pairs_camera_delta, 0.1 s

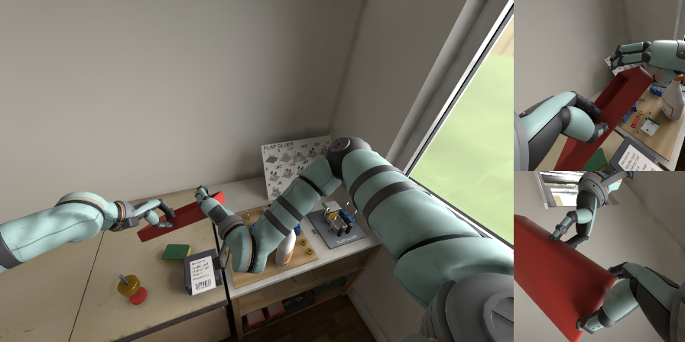R -135 87 549, -29 -12 95, -59 -76 -28, 64, tips 13 1 105, 18 78 105, 4 77 105. L -233 144 523, 44 71 55, -5 63 -78, 0, tips 13 -38 101, 18 -48 105, 3 -47 104. Base. Head -22 36. Camera 1486, 2 -79 -62

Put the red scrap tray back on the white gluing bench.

R: position x=+1 y=+0 z=+0 rotation rx=+0.2 ry=-0.2 rz=+0.1 grip=-1 thumb thumb_x=+0 thumb_y=+0 thumb_z=+0 index index_x=+0 index_y=+0 index_z=+0 middle middle_x=+0 middle_y=+0 middle_z=+0 | L: position x=+1 y=+0 z=+0 rotation rx=+0.1 ry=+0.0 rz=+0.1 thumb thumb_x=+1 thumb_y=-17 thumb_z=-8 index index_x=-1 index_y=+16 index_z=-8 middle middle_x=+1 middle_y=+7 middle_z=-4 | base forward=+0 left=+0 turn_left=+0.0 | head pan=+0.2 tilt=+0.1
